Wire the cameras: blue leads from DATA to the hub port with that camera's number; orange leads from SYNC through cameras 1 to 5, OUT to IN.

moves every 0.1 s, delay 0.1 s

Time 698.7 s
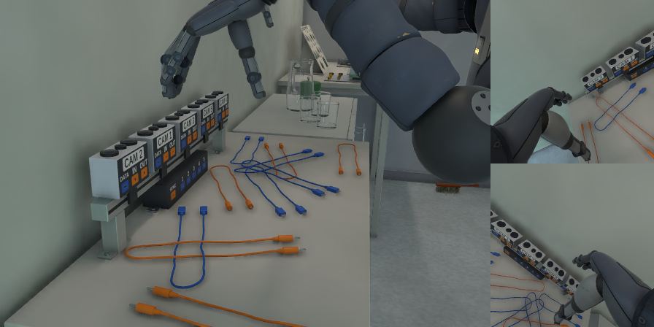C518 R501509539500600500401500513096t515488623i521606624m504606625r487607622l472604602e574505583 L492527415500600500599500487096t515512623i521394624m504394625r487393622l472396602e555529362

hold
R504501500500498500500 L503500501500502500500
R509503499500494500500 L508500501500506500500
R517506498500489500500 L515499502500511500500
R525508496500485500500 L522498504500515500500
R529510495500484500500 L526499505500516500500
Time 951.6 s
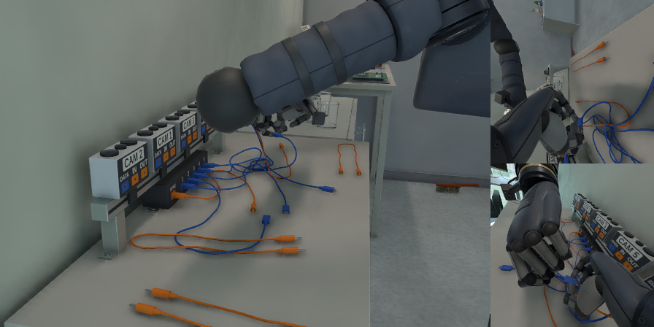C518 R520578542519594471425495434003t518533606i519559608m507544565r490542558l478541552e601519599 L526571536455573551425500433012t518472606i517434608m506457574r490460566l479461559e497533424

L497511505500499500500
L496513506500498500500
L496513505i500501500
L497510504500499501500t500499500
R500500500 L498508503500499501500t500495498i501505498m500500498r500499499l500500499
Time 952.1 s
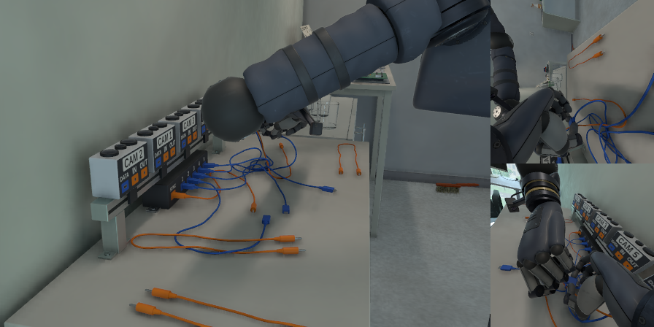C518 R520578542519594471425495434003t518533606i519559608m507544565r490542558l478541552e601519599 L524577538453573550427500432012t518472606i517434608m506457574r490460566l479461559e498537425

Lt500498499i501503499m500499500r500499500l500501500
Lt500494498i501506498m500500498r500500498l500500498
L500500500t500500501i500501500m500500501r500500501l501500500
Lt500496499i500504499m500500499r500500499l501499499
Lt500503502i500499502m500500502r500500501l500500501
Lt500501501i500499501
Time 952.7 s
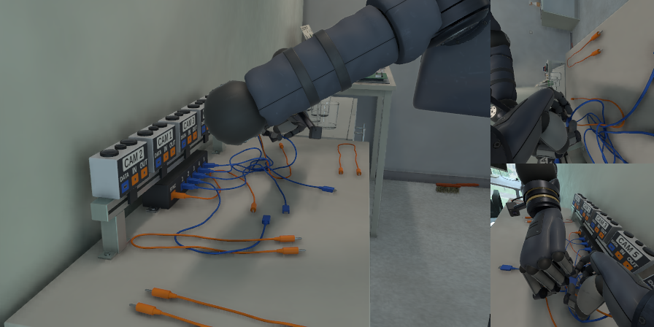C518 R520578542519594471425495434003t518533606i519559608m507544565r490542558l478541552e601519599 L524578539453573550427500431005t518467606i518439607m506457573r490460565l479461559e499538426

L499500501t500499500i500502500m500500499r500500499l500500499
Lt500499500i500501500m500500501r500500501l500500501
Lt500497499i500503499m500500499r500500499l500500499
L500499501t500499500i500501500m500500501r500500501l500500501
L499499502t500497499i500503499m500500499r500500499l501500499
L498500502t500497501i501504501m500500501r500500501l501500501
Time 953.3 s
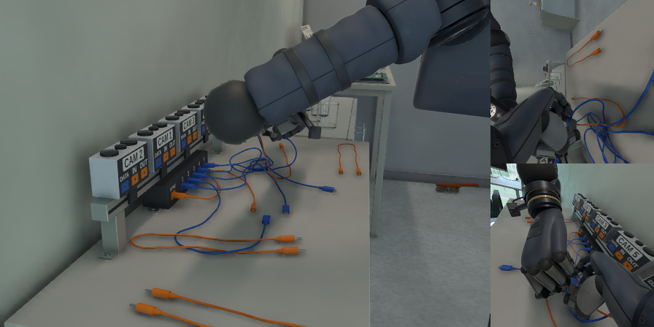C518 R520578542519594471425495434003t518533606i519559608m507544565r490542558l478541552e601519599 L523578539453573550427500431001t518465605i518442607m506457573r490460565l478461559e499538426

L499500501t500497501
Li500504501l500500501
Lt500501500i500501500
Lt500498498i500503498m500500498r500500498l500500499
Lt500496497i501505497m500500497r500500497l501500497
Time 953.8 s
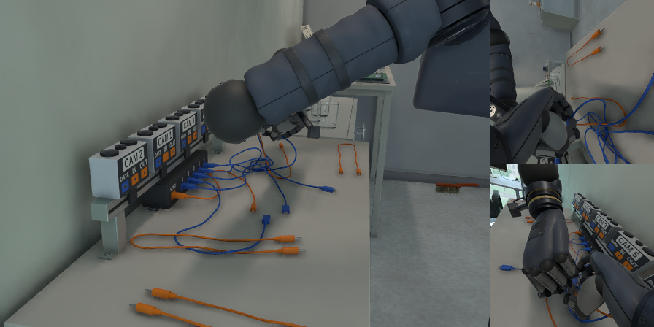C518 R520578542519594471425495434003t518533606i519559608m507544565r490542558l478541552e601519598 L523578540453573550427500431000t518463606i519445608m506457574r490460565l479461559e499537426

Lm500500497r500500497
Lm500500497r500500497l501500497
Lm500500497r500500497
Lm500500497r500500497l500500498
Ri500497498r500500501l500500501 Lm500500497r500500497l500500498
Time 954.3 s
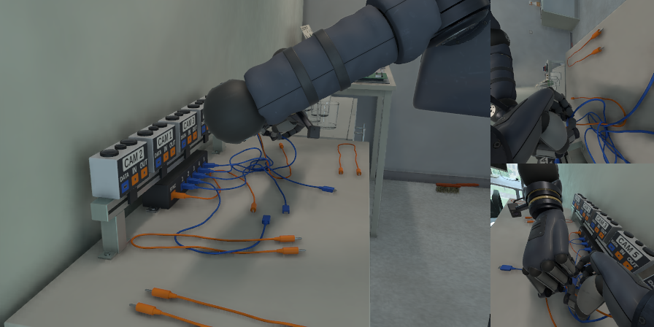C518 R520578542519594471425495434003t518533606i519559608m507544565r490542558l478541552e601519598 L523578540453573550427500431000t518463605i519445608m506457568r490460561l479461555e499537426

Rt500501500i500498499 Lm500500497l500499498
Rt500499500i501500500r500500499l500500499 Lt501496499m500500497r500499497l500499498
Rt500498500i500501500r500500499l500500499
Rt500497500i500503500 Lm500499498l500499498
Rt500496501i499504500
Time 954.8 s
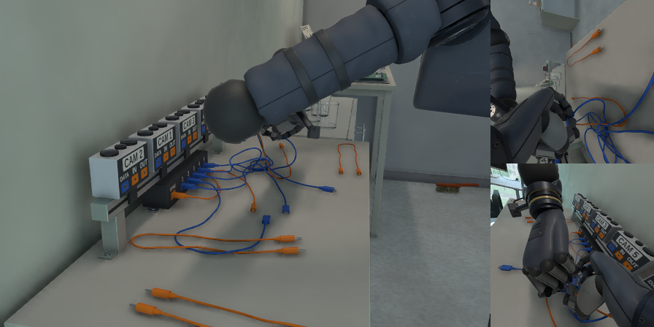C518 R520578542519594471425495434007t518531606i519561608m507544565r490542558l478541552e601519598 L523578540453573550427500431000t518462606i519445608m507456564r490459557l479459552e499537426

Rt499493501i499509499m500500503r500500502l500500502 Lt500496498m500499498r500499499l500499499
Rt499495500i499506499m500499505r500500504l500500503
Rm500500506r500499503l500500503
Rm500500505r500500502l501498504 Lr499498499
Rr500500502
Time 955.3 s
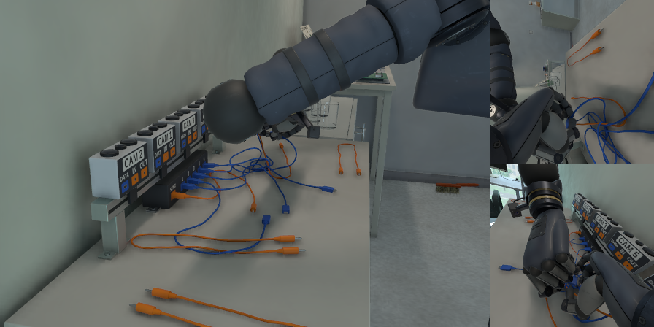C518 R520578542519594471425495434016t517525606i518569607m507544572r490541561l478540556e601519599 L523578540453573550427500431000t518462606i519445608m507455562r490458556l478459551e499537426

Rm500500502r500500502l501499503
Rr500500502
R500495505r500500502
R500487514501500501500r500500502l500500501
R502481528502500501500
R506481542503500501500r500499501e514486509
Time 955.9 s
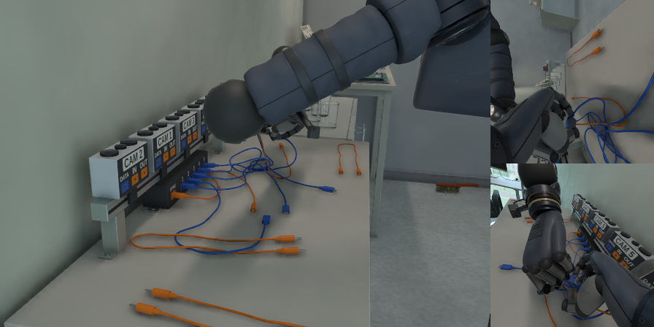C518 R520574546518594472425495434016t517525606i518569607m507544574r490541565l479539559e603517600 L523578539453573550427500431000t518462606i519445608m507455562r490457556l478458551e499537426

R509483552504500502500r500499501e519486510 L499498497500496500500
R511486555504500502500e521489509 L497495491499491500500
R512489555503500502500e519492507 L489491486499485499500
R512491555503500501500 L477487484500479499500
R512493555504500501500 L467486486500475499500
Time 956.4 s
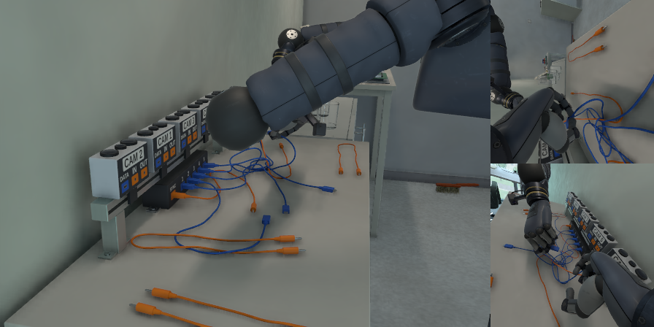C518 R525567574515596478425496434016t517525606i518569607m507544574r490540566l478539560e613511604 L519575535446573541440500420000t518462606i519446608m507455562r490457556l478458551e500541423

R512494556504500502500 L462488488500475499500e501500496
R513495555503500502500 L460492492500478500500e500498499
R512496552503500502500 L458497496500480500500
R510497542504500501500 L465502498500486500500
R507498529503500501500 L477504500500492500500
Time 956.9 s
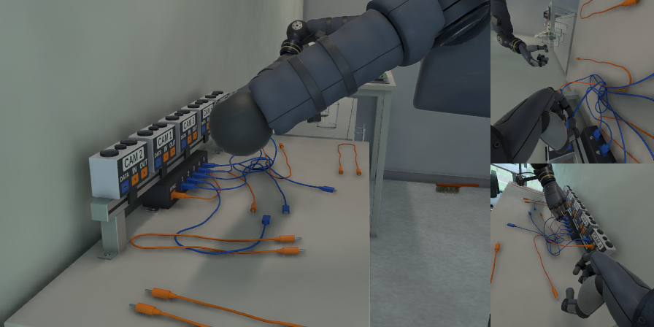C518 R531564603511598483425497434016t517525606i518569607m507544574r490540566l478539560e616510605 L498571529435574516476501403000t518462606i519446608m507455562r490457556l478458551e501541422

R504498516502500501500 L487504501500496500500
R502500506 L493503501500498500500
L496502501
hold
hold
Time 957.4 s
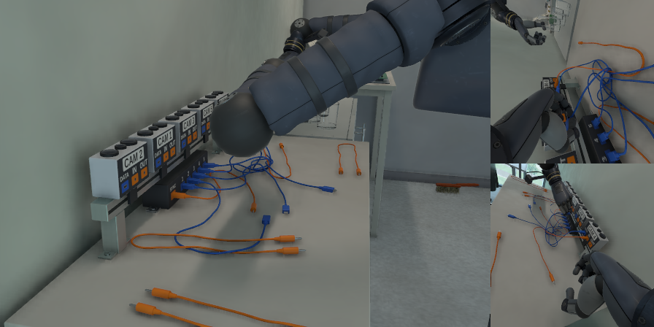C518 R533564609510598486425498434016t517525606i518569607m507544574r490540566l478539560e616510605 L492573530435575513482501402000t518462606i519446608m507455562r490457556l478458551e501542422

hold
L495500501500501499500
L490499502499502498500
L487499503499503497500
L488500503500503497500
